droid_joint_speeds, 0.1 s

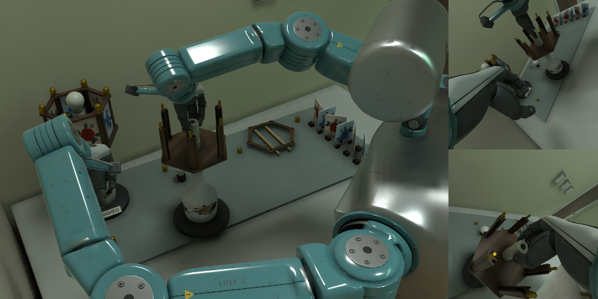R joints 123 -8 -109 54 94 -114 132, 560 -51 306, 0 -2 -100, 19 -98 2, 26, tips 14 27 124, 24 68 125, 6 67 125. L joints 102 47 -71 81 104 -77 -25, 579 221 312, 0 0 -100, -50 87 0, 34, tips 15 -22 124, 24 -71 125, 7 -71 125. Torso joints 254. Base. Camera 2 682 927, 43 -67 -60, -86 -51 -5

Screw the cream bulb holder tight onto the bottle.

[0.16, 0.75, 0.19, 1.50, -0.55, 0.79, -0.92, 0.64, 0.005, -0.015, 0.000, 0.000, 0.017, 0.000, 0.000, 0.023, 0.000, 0.00, 0.01, 0.00, 0.01, 0.00, 0.00, 0.00, 0.65, 0.000, 0.000, 0.000, 0.000, 0.000, 0.000, 0.000, 0.000, 0.000, 0.001, 0.000, 0.000, 0.00]
